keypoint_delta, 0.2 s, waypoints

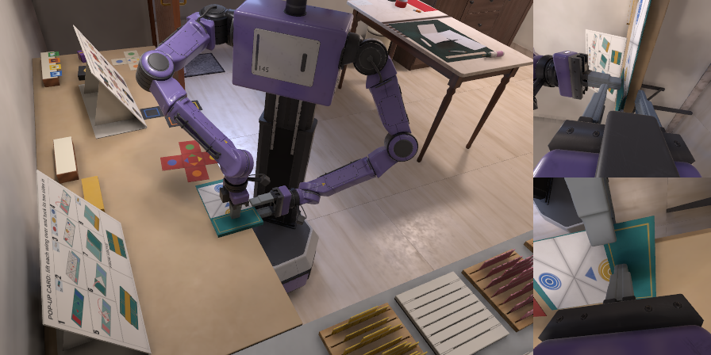R -24 906 805, 0 100 -1, 41 -1 -91, 0. L 34 919 842, -91 0 -42, 0 100 0, 52. Base. Camera 1726, 6 68 73, 100 -8 0

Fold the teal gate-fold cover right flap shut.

R499506500501500501501500501 L483490538500500500500500500 B500500500
